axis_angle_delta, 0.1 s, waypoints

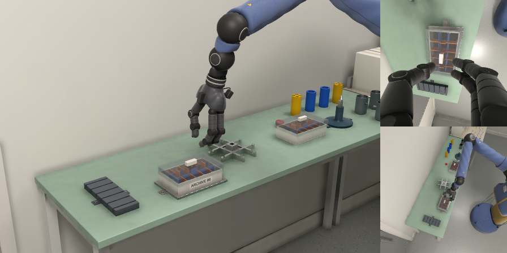R 759 -44 171, 22 7 -97, -90 39 -17, 35, tips 0 -29 177, 15 28 178, -15 28 178. Base. Camera 29 1232 794, 48 -79 -37, -86 -52 -1

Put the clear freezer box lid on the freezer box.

position: -3.4 -0.9 2.3; rotation: 0.25 -0.97 0.00 7.7; gripper: 3.5; thumb: 0.0 0.0 0.0; index: 0.0 0.0 0.0; middle: 0.0 0.0 0.0
base: 0.0 0.0 0.0
